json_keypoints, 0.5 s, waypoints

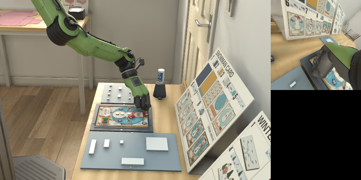R 272 -587 4, 3 -8 -100, -44 -89 5, 10, tips 18 29 106, 18 65 108, 6 43 74, -10 40 66. Base. Camera -658 -1189 645, 74 51 -45, 57 -82 2
{"arm": {"points": [267.8, -578.4, 123.5, 278.4, -574.0, 3.1, 264.9, -601.0, 4.7], "thumb": [17.9, 28.8, 106.0], "index": [17.6, 65.0, 108.1], "middle": [5.8, 43.2, 74.2], "ring": [-9.9, 40.1, 65.7]}, "base": [0.0, 0.0, 0.000]}

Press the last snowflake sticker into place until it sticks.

{"arm": {"points": [270.4, -579.9, 121.6, 278.3, -574.1, 1.1, 265.0, -600.9, 2.7], "thumb": [17.8, 29.9, 106.3], "index": [17.2, 64.7, 107.9], "middle": [6.2, 43.3, 74.0], "ring": [-9.9, 40.2, 65.6]}, "base": [0.2, 0.0, 0.000]}
